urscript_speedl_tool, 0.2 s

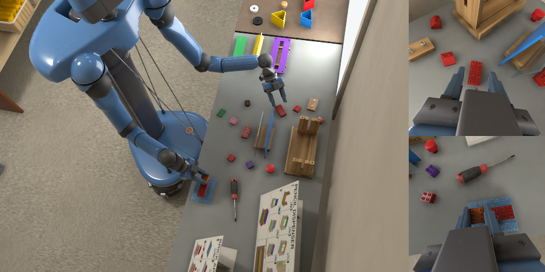R -215 1700 627, 64 75 -19, -28 0 -96, 30. L 163 1714 1021, 29 71 -64, -91 0 -41, 50. Base. Camera 1779, -11 89 44, 99 13 0

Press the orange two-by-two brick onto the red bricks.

speedl(in_tool([-0.016, 0.002, 0.021, 0.00, 0.00, 0.00]), a=5) # right
rq_move(254) # right
speedl(in_tool([0.000, 0.000, 0.000, 0.00, 0.00, 0.00]), a=5) # left
rq_move(118) # left
set_base([0.000, 0.000, 0.00])
